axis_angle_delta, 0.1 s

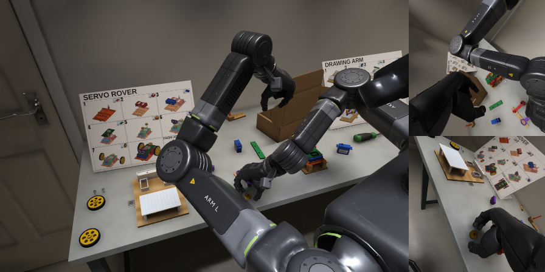R 407 10 20, 0 0 -100, 94 35 0, 36, tips 15 21 124, 24 73 125, 7 72 125, -10 40 66, -21 39 59. L 439 -91 301, 29 -8 -95, 26 97 0, 22, tips 15 -21 124, 16 -72 125, 6 -44 74, -10 -40 66, -22 -39 59. Base. Camera -22 424 667, 70 -42 -57, -54 -84 -4

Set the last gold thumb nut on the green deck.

right position: 0.0 0.0 -0.5; rotation: -0.20 -0.97 -0.12 0.1; thumb: 0.0 0.0 0.0; index: 0.0 0.0 0.0; ring: 0.0 0.0 0.0; little: 0.0 0.0 0.0
left position: 0.0 0.0 0.0; gripper: 2.2; thumb: 0.0 0.0 0.0; index: 0.0 0.1 0.0; middle: 0.0 0.0 0.0; ring: 0.0 0.0 0.0; little: 0.0 0.0 0.0
base: 0.0 0.0 0.0
